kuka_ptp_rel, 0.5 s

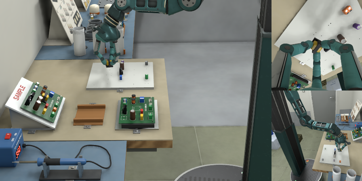R joints 8 13 76 24 -56 140, 513 -20 63, 0 0 -100, -91 -41 0, 21, tips 0 -19 152, 17 10 152, -16 9 151. Torso joints 833. Base. Camera 115 1656 749, 15 -89 -43, -99 -16 -2

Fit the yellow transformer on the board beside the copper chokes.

PTP_REL {A1 -1.38, A2 4.47, A3 -5.91, A4 14.53, A5 -27.34, A6 -44.89}
GRIP(6.1)
SET_thumb({thumb_x 0.0, thumb_y 2.7, thumb_z -1.7})
SET_index({index_x -2.9, index_y -2.0, index_z -2.4})
SET_middle({middle_x 3.6, middle_y -2.8, middle_z -2.6})
